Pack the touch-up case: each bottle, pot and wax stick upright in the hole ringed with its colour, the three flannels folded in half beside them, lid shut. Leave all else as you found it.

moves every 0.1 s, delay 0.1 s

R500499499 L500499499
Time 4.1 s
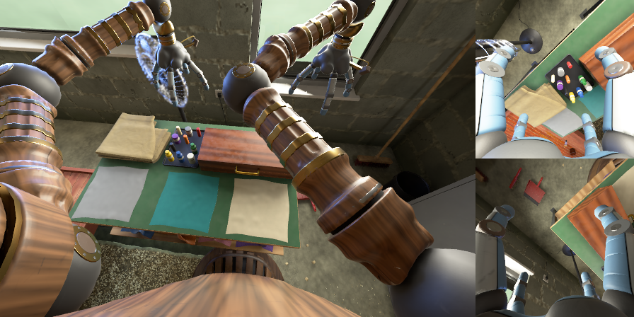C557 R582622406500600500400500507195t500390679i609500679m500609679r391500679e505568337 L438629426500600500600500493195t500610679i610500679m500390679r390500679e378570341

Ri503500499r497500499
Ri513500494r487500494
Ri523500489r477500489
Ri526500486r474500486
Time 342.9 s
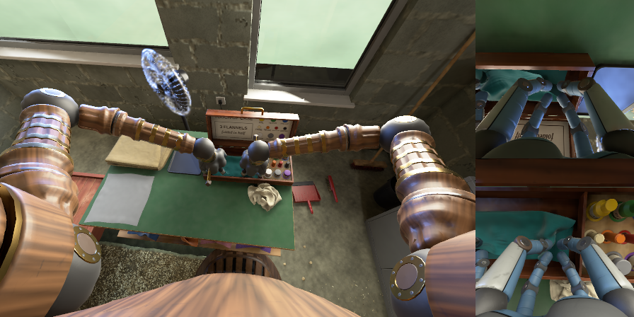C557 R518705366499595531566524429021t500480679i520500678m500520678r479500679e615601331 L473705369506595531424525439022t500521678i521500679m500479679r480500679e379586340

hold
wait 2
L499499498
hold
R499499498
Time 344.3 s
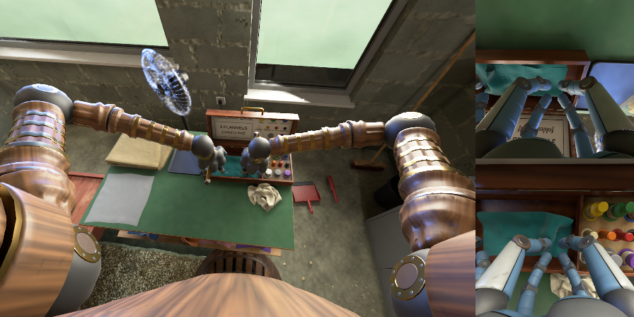C557 R518699365498595531566524429025t500478679i523500678m500522678r478500679e616597332 L473699368506595531424525439025t500522678i522500679m500477679r478500679e377582340

R499479499 L500478499
R499480499 L499479500
R499483500 L500483499
R499487499 L499488499
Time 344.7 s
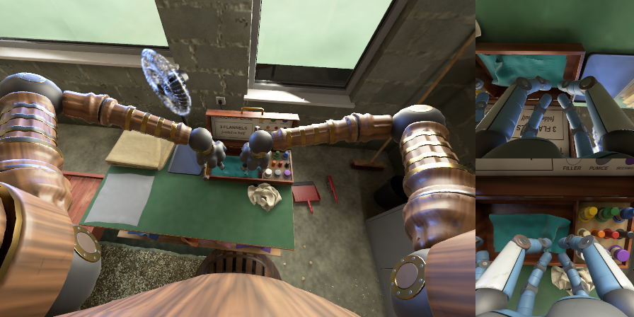C557 R518690365498595531566524429025t500478679i523500678m500522678r478500679e618592333 L473690369506595531424525439025t500522678i522500679m500477679r478500679e376575340

R499492499 L500493499
hold
hold
L499500499
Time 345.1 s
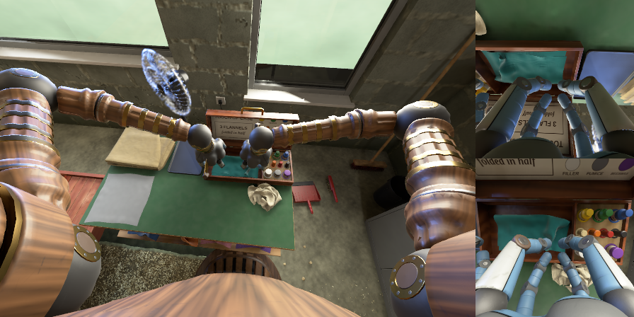C557 R518686365499595531566524429025t500478679i523500678m500522678r478500679e618590333 L473686369506595531424525439025t500522678i522500679m500477679r478500679e376572340

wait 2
R504498498498504501500
R509496497497509502500
R511495497496510503500
R511495497496510503500
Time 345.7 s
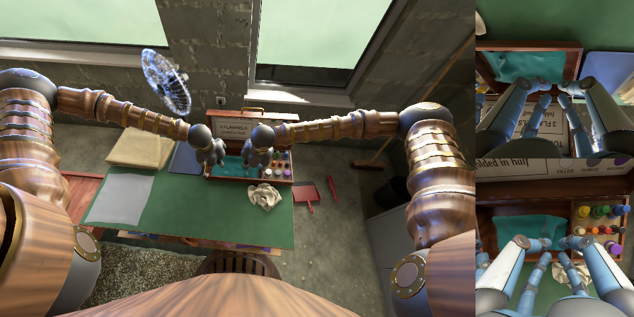C557 R520685365499596529561523424025t500478679i523500678m500522678r478500679e620590331 L473686368506595531424525439025t500522678i522500679m500477679r478500679e376572340

R511494497496511503500
R512494496496512503500
R512495496496512503500
R511495495495511503500
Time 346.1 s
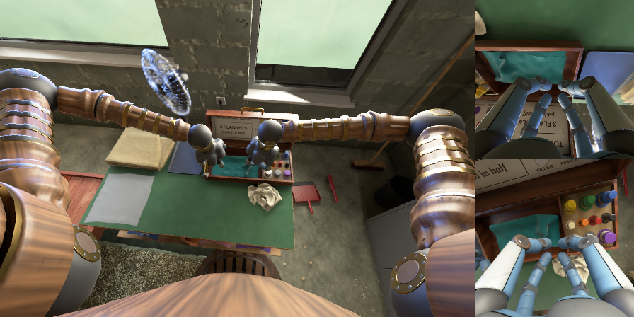C557 R525683363498597523545521413025t500478679i523500678m500522678r478500679e626592327 L473686368506595531424525439025t500522678i522500679m500477679r478500679e376572340

R511494495495512503500
R511494496495513503500
R512495496495513503500
R512495496495512504500
